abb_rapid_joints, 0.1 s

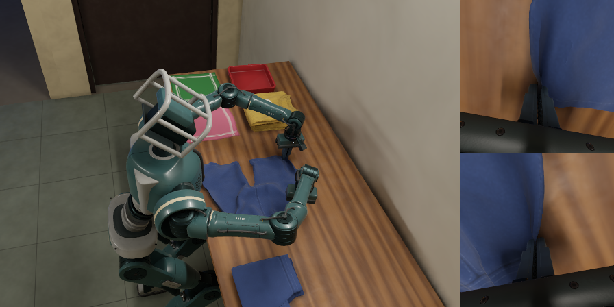R joints 94 25 -102 80 -80 82 -18, 510 -106 15, -8 2 -100, 95 -31 -8, 2. L joints 93 25 -102 63 -80 86 -56, 570 180 14, -9 1 -100, -100 4 9, 4. Torso joints 254. Base. Camera -75 -1051 1384, 21 67 -71, 97 -26 5
T_ROB_R: MoveAbsJ [94.4,24.7,-101.9,80.4,-79.9,82.4,-17.9], vmax, fine, tool0;
T_ROB_R: g_MoveTo 2.4;
T_ROB_L: MoveAbsJ [93.1,24.8,-102.0,62.6,-79.8,86.3,-55.5], vmax, fine, tool0;
T_ROB_L: g_MoveTo 4.1;
Set_torso [254.2];
Set_base [0.0,0.0,0.0];

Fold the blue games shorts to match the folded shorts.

T_ROB_R: MoveAbsJ [95.0,25.5,-101.7,82.4,-80.1,82.4,-17.4], vmax, fine, tool0;
T_ROB_R: g_MoveTo 0.0;
T_ROB_L: MoveAbsJ [94.1,26.5,-101.9,66.3,-79.9,86.3,-53.5], vmax, fine, tool0;
T_ROB_L: g_MoveTo 5.8;
Set_base [0.0,-0.1,0.0];
